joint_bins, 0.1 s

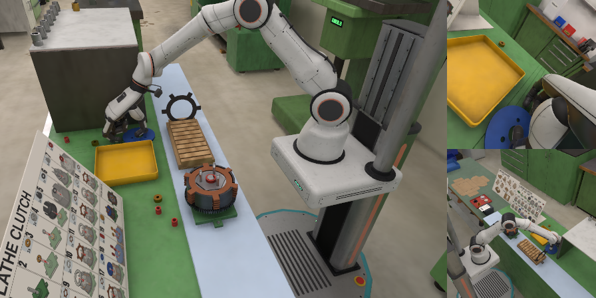R joints 36 41 86 32 42 -88, 669 -315 830, -7 0 -100, 98 17 -7, 29, tips 23 32 156, 23 101 156, 9 62 105, -14 57 94, -30 56 85. Torso joints 489. Base. Camera 642 705 1498, -26 -77 -59, -95 30 4

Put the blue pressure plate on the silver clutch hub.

128 128 128 128 128 128 55 128 128 128 128 128 128 128 128 128 128 128 128 128 128 128 128 128 128 128
